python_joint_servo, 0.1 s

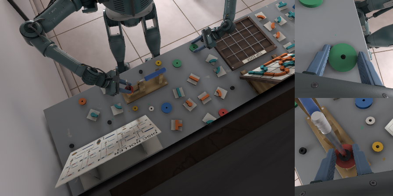R joints 101 47 -112 96 -48 42 -54, 510 -105 101, 12 69 -71, 99 -17 0, 31. L joints 102 95 -126 111 -51 66 -97, 297 323 16, -7 -70 -71, -100 9 0, 51. Torso joints 295. Base. Camera 897 -70 981, -34 5 -94, 21 98 -2
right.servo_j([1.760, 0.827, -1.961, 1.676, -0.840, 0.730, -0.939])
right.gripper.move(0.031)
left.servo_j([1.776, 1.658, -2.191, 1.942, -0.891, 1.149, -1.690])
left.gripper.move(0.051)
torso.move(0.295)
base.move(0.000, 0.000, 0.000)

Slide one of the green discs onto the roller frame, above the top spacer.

right.servo_j([1.763, 0.832, -1.960, 1.677, -0.839, 0.735, -0.941])
left.servo_j([1.780, 1.665, -2.183, 1.952, -0.895, 1.149, -1.673])
left.gripper.move(0.041)
